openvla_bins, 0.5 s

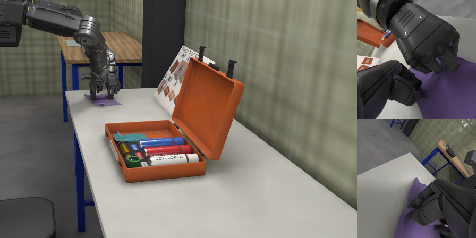R -411 -100 2076, -6 94 34, -35 -34 87, 0, tips 12 26 105, 20 37 104, 5 39 105, -8 34 50, -18 34 44. L -335 -106 2104, -4 95 30, -35 -30 89, 0, tips 13 -26 105, 20 -39 105, 5 -38 105, -8 -34 50, -17 -33 45. Base. Camera 607, 5 -95 -32

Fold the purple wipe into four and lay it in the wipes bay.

129 112 123 128 128 128 0 128 128 128 128 128 128 128 128 128 128 129 128 128 129 127 129 112 123 128 128 128 0 128 128 128 128 128 128 128 128 128 128 127 126 128 127 126 128 128 128
